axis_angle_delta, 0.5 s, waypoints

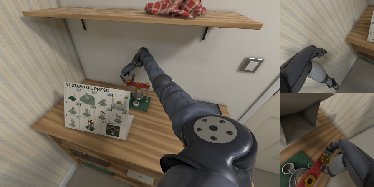R 645 -512 190, -1 0 -100, 75 67 0, 37, tips 15 21 124, 24 73 125, 6 73 125, -10 40 66, -22 39 60. L 557 254 427, 0 0 -100, -100 0 0, 96, tips 15 12 123, 21 -106 124, 4 -106 125, -13 -107 122, -28 -104 102. Base. Head -47 41. Camera 108 -61 669, 51 -55 -66, -73 -68 0

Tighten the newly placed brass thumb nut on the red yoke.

right position: 0.0 -0.1 0.0; rotation: 0.27 -0.23 -0.94 0.3; gripper: 2.8; thumb: 0.0 0.5 0.0; index: 0.0 -0.5 0.0; middle: 0.0 -0.5 0.0; ring: 0.0 0.0 0.0; little: 0.0 0.0 0.0
left position: 0.0 0.0 0.0
base: 0.0 0.0 0.0
head: 0.1 0.0
